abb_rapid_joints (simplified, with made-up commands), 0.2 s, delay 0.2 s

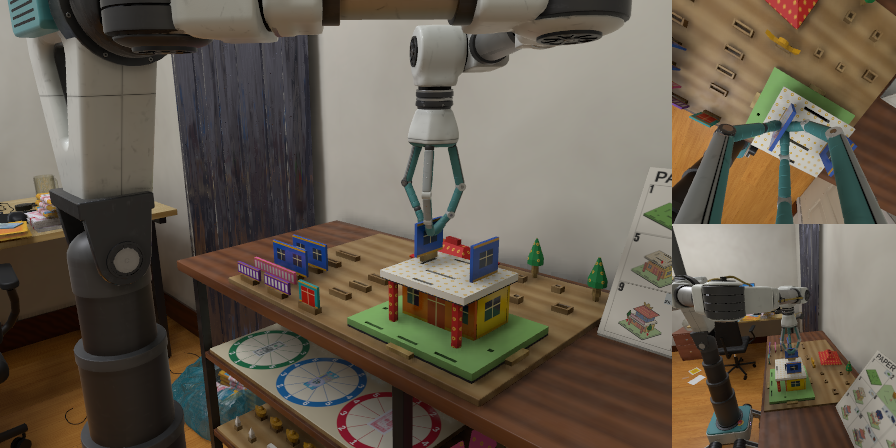R joints 89 48 -96 101 -92 82 -36, 490 -157 178, 0 3 -100, -1 -100 -3, 2, tips 0 -10 200, 5 4 200, -5 4 199. Torso joints 453. Base. Camera -213 -733 432, 63 74 -26, 75 -65 -4
MoveAbsJ [89.2,47.6,-96.4,101.2,-91.6,81.9,-36.0], v10, fine, tool0;
g_MoveTo 2.4;
Set_thumb [0.0,-10.3,199.5];
Set_index [4.9,4.2,199.7];
Set_middle [-4.5,4.0,199.3];
Set_torso [452.9];
Set_base [0.0,0.0,0.0];

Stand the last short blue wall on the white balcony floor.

MoveAbsJ [88.6,47.5,-96.7,101.2,-92.5,81.2,-35.7], v20, fine, tool0;
g_MoveTo 0.0;
Set_thumb [0.0,-0.6,196.0];
Set_index [-5.0,-3.0,195.5];
Set_middle [5.0,-3.1,194.8];
